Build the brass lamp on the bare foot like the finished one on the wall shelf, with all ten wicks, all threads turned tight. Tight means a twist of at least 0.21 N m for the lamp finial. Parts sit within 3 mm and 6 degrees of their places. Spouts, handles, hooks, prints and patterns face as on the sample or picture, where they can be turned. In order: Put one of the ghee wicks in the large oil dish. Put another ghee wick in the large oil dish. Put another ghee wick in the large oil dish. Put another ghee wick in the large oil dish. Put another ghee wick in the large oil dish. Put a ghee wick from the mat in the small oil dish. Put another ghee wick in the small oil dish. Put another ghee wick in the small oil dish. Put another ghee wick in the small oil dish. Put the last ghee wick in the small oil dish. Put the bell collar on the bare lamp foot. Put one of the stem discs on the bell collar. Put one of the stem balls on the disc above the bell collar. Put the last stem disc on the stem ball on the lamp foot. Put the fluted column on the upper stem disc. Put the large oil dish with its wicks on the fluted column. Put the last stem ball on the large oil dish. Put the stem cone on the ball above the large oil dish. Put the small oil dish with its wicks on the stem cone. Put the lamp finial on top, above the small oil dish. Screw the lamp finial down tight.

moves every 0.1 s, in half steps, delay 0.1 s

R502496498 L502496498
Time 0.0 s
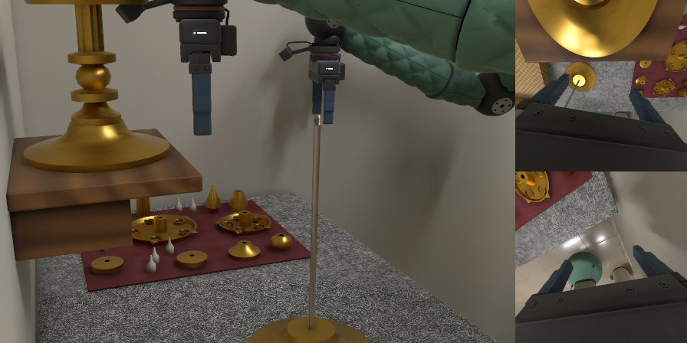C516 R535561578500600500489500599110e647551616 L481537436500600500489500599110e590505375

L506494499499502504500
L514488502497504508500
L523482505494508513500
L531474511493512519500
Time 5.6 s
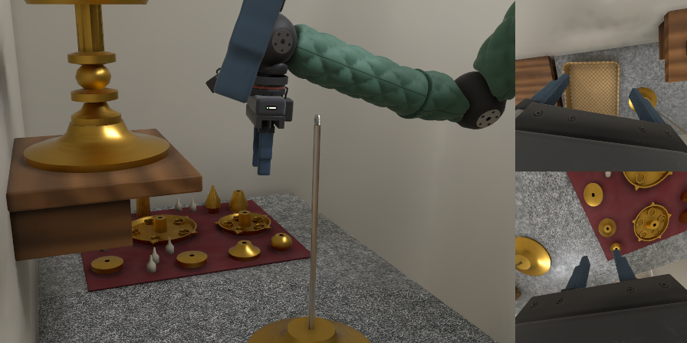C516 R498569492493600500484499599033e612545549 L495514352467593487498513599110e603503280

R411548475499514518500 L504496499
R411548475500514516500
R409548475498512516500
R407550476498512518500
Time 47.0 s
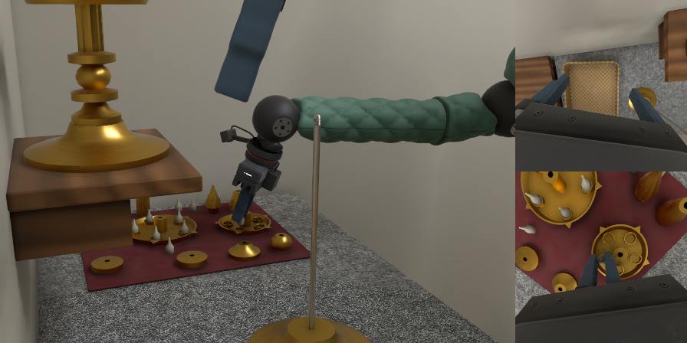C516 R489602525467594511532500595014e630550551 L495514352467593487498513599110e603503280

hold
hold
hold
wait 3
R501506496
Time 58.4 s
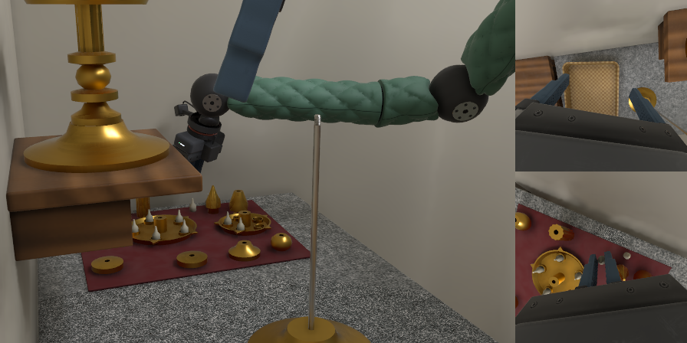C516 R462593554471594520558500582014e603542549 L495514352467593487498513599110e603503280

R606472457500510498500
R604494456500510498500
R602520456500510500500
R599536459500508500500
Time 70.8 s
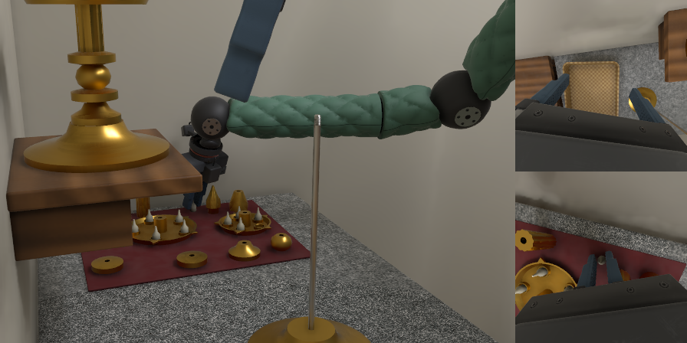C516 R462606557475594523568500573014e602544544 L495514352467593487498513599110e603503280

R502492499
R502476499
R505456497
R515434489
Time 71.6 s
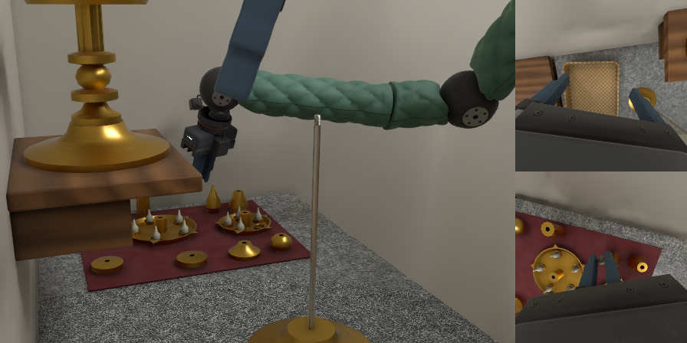C516 R469590552475594523568500573014e608544548 L495514352467593487498513599110e603503280

R582478438500498500500
R582502436
R580522438500498500500e556522490
R574538443
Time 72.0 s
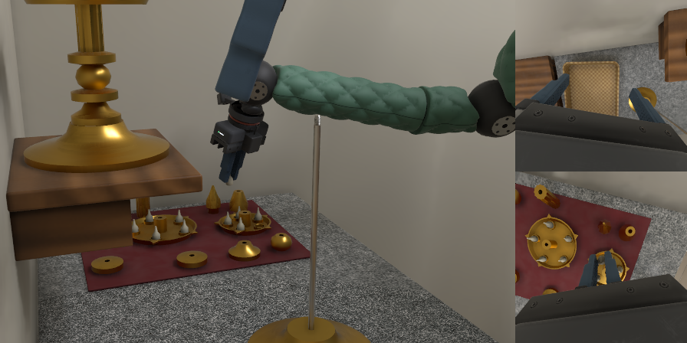C516 R485587539474594523567500574014e622549548 L495514352467593487498513599110e603503280

R568546451
R551548461
R538546471500498500500
R520536485
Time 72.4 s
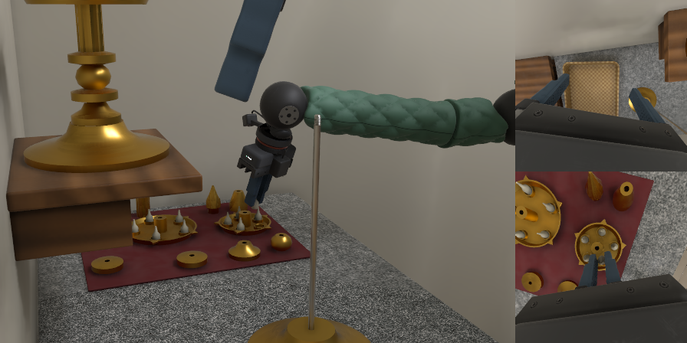C516 R497596530474594523566500575014e634553546 L495514352467593487498513599110e603503280

R510528492
hold
R502502499
hold
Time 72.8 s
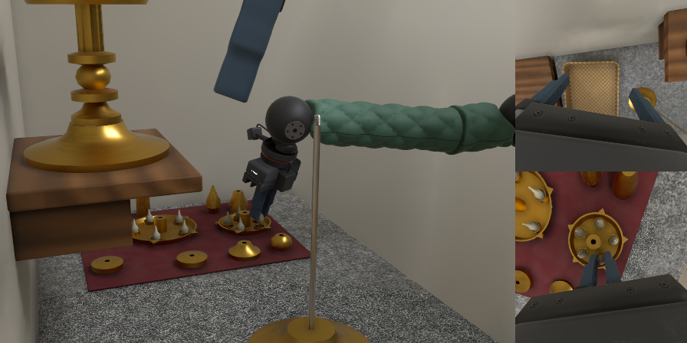C516 R499602529474594523566500575014e637555544 L495514352467593487498513599110e603503280

hold
hold
R500502498
R500510498
R502514499
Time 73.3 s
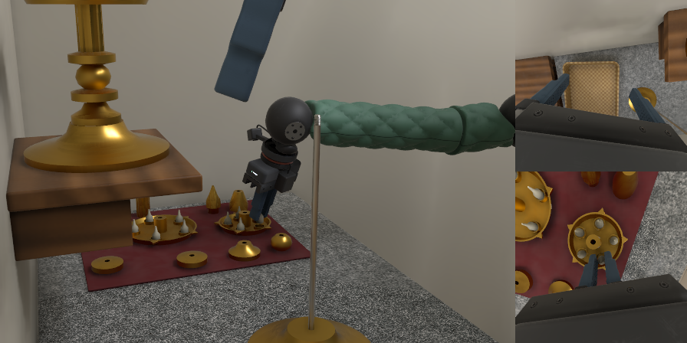C516 R499603529474594522566500575014e637555544 L495514352467593487498513599110e603503280

R502510499
R502504499
R502498499500500500500
hold
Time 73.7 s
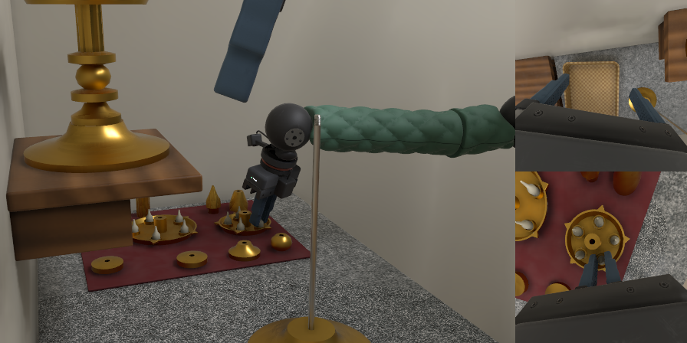C516 R499605529474594522566500575014e637555543 L495514352467593487498513599110e603503280

hold
R500496500500500500507
hold
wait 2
R502492499
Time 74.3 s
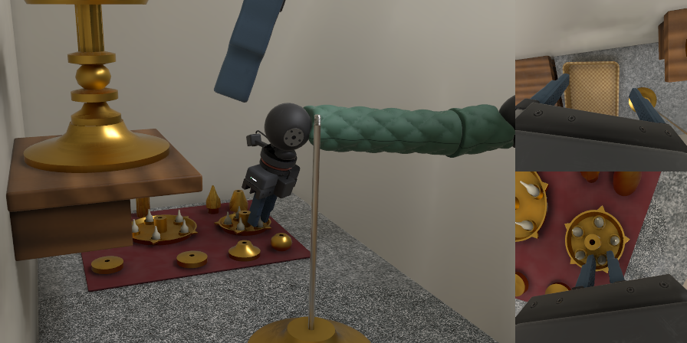C516 R498605529474594522566500575021e637555543 L495514352467593487498513599110e603503280

R503476497
R502458492501498502500
R496444474506494508500
R491444452511490515500
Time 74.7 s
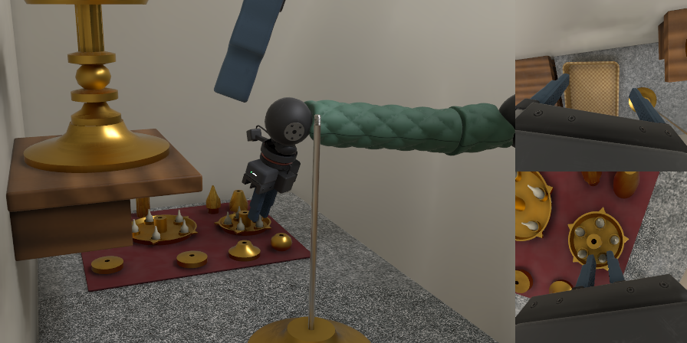C516 R498601528474594522566500576021e637555544 L495514352467593487498513599110e603503280

R485462430514486520500e490504489
R483486421517482523500
R482500415516480525500
R483504419514482524500
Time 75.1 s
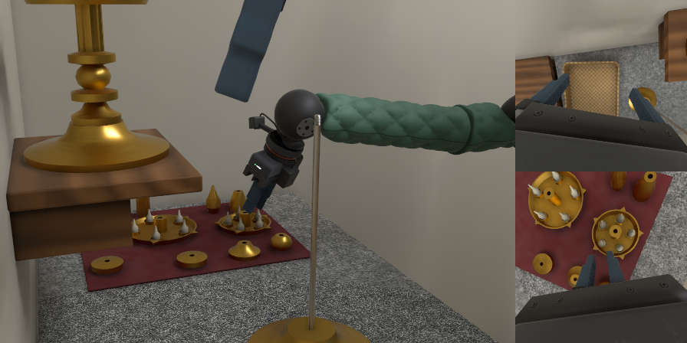C516 R495594516460587528558501582021e637555543 L495514352467593487498513599110e603504280

R487502431513484522500
R489500444512486517500
R493500461507490512500
R496498476504494507500
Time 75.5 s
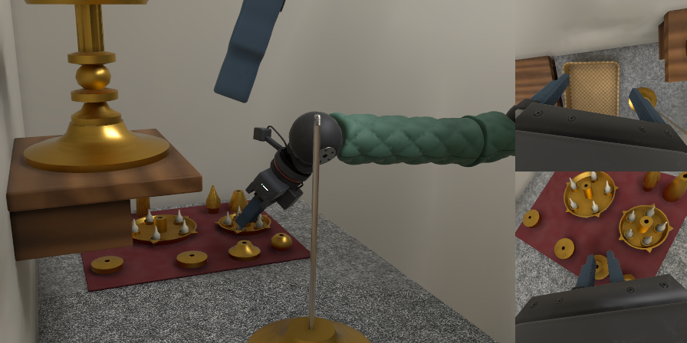C516 R492595502444577530548500588021e638558538 L495514352467593487498513599110e603503280

R498498491503498505500
R501498496
hold
hold
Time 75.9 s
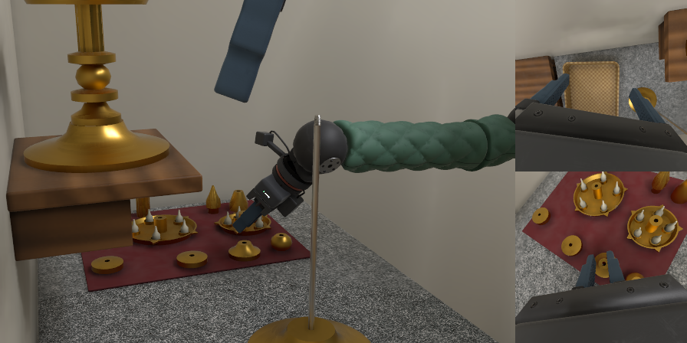C516 R491595498440574531546500589021e638558537 L495514352467593487498513599110e603503280

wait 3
R501498502
Re485498502
hold
hold
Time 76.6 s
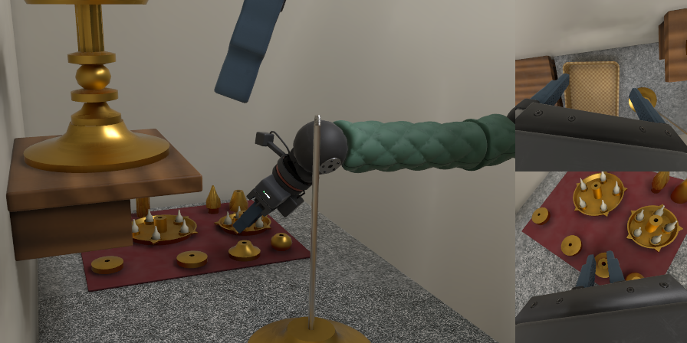C516 R491595499440574531546500589021e638558537 L495514352467593487498513599110e603504280

hold
R502496500500500500540
R502496500500500500540
R502496500500500500540
R502498499500500500534
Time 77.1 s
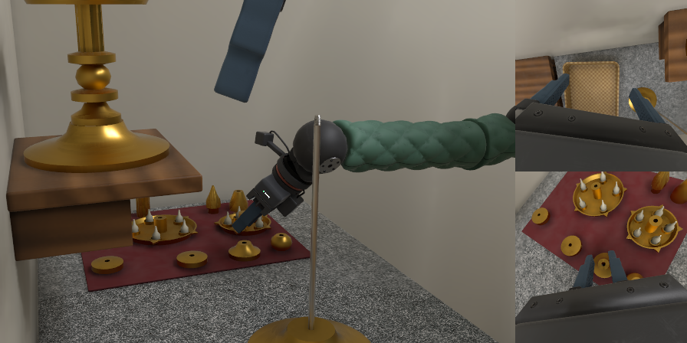C516 R491595499440574531546500589038e638558538 L495514352467593487498513599110e603504280

hold
hold
R502506500
R502522500
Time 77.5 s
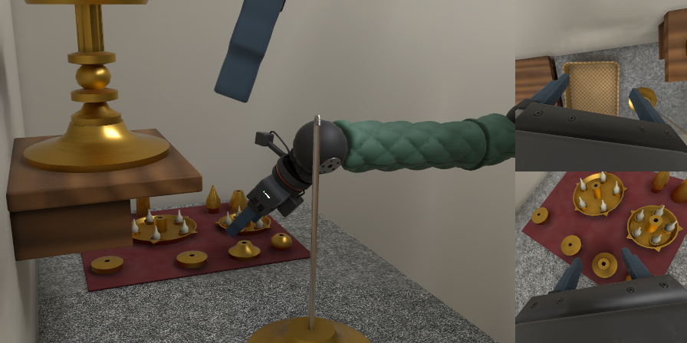C516 R491595499440574531546500589072e638558538 L495514352467593487498513599110e603504280

R502536500
R502542499
R502538499
R502530499
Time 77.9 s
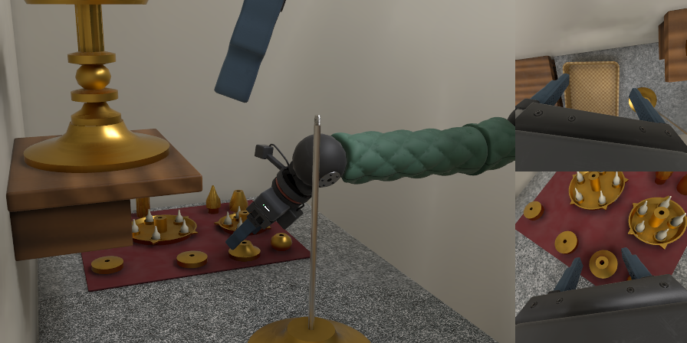C516 R491602499440574531546500589072e639559536 L495514352467593487498513599110e603504280

R502518500
hold
hold
hold
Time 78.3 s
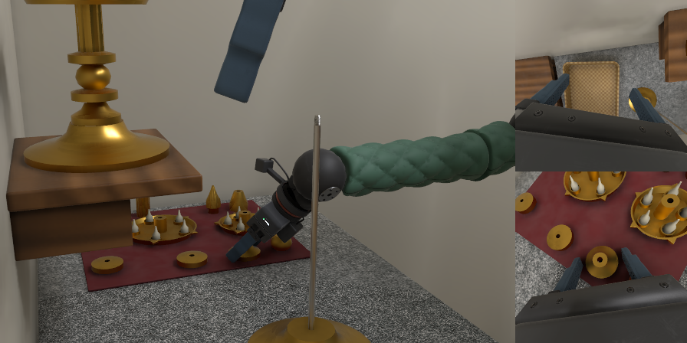C516 R491607499440574531546500589072e639559535 L495514352467593487498513599110e603504280

R502498500500500500460
R502498500500500500460
R502496500500500500460
R502496500500500500460
